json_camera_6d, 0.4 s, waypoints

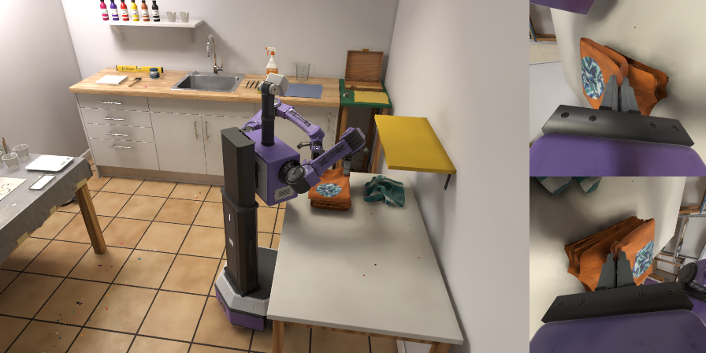R 422 -17 1882, -19 95 -24, -10 -26 -96, 8. L 267 -29 1901, -5 97 -26, 10 26 96, 8. Base. Camera 1094, 0 -85 -53
{"right": {"position": [0.422, -0.017, 1.882], "rotation": [0.978, 0.154, -0.144, -0.099, -0.264, -0.959], "gripper": 0.008}, "left": {"position": [0.267, -0.029, 1.901], "rotation": [-0.994, -0.018, 0.108, 0.100, 0.260, 0.960], "gripper": 0.008}, "base": [0.000, 0.000, 0.000]}

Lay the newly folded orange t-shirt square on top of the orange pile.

{"right": {"position": [0.423, -0.006, 1.908], "rotation": [0.977, 0.149, -0.153, -0.092, -0.353, -0.931], "gripper": 0.007}, "left": {"position": [0.269, -0.017, 1.928], "rotation": [-0.995, -0.018, 0.103, 0.090, 0.351, 0.932], "gripper": 0.008}, "base": [0.000, 0.000, 0.000]}
